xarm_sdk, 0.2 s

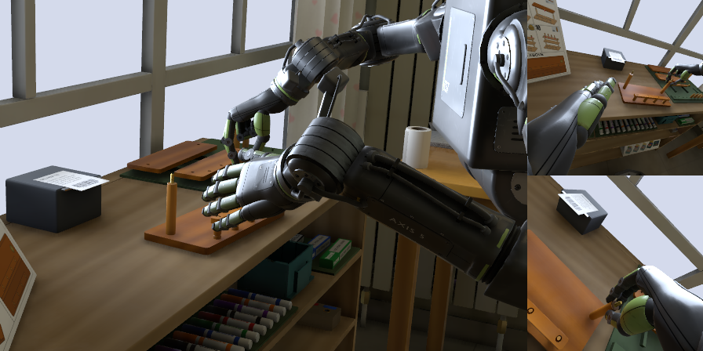R 405 -260 96, 5 -1 -100, 97 -24 5, 7, tips 14 36 124, 23 60 125, 6 57 125, -10 42 56, -22 42 51. L 335 201 158, -34 -74 -58, -93 37 7, 29, tips 56 -104 74, 27 -143 97, 4 -153 102, -18 -145 97, -39 -122 87. Base. Camera 372 1247 469, 0 -97 -26, -100 -1 6
right.set_servo_cartesian([405.4, -259.9, 96.4, 177.0, -0.3, 75.9])
right.set_gripper_position(61)
right.move_thumb(14.3, 36.4, 123.8)
right.move_index(23.3, 59.5, 125.5)
right.move_middle(5.7, 57.2, 124.7)
right.move_ring(-10.5, 42.4, 55.8)
right.move_little(-22.1, 41.9, 51.0)
left.set_servo_cartesian([334.7, 200.7, 158.3, 173.2, -54.4, -106.2])
left.set_gripper_position(259)
left.move_thumb(55.5, -103.9, 74.4)
left.move_index(26.8, -143.3, 96.7)
left.move_middle(4.2, -153.1, 101.6)
left.move_ring(-17.6, -145.2, 97.4)
left.move_little(-39.4, -121.8, 86.9)
base.move(0.0, 0.0, 0.0)

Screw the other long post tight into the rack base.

right.set_servo_cartesian([406.5, -256.8, 96.1, 176.7, 0.4, 51.6])
right.set_gripper_position(0)
right.move_thumb(16.2, 42.9, 122.3)
right.move_index(22.8, 55.0, 124.0)
right.move_middle(5.7, 54.2, 123.7)
right.move_ring(-10.7, 42.6, 55.6)
right.move_little(-21.6, 41.9, 50.8)
left.set_servo_cartesian([335.6, 201.2, 158.3, 173.0, -54.6, -106.2])
left.move_thumb(55.7, -103.8, 75.0)
left.move_index(26.9, -142.5, 97.5)
left.move_middle(4.2, -153.5, 102.4)
left.move_ring(-17.6, -145.0, 96.8)
left.move_little(-39.8, -123.7, 83.8)
base.move(0.0, 0.1, 0.0)
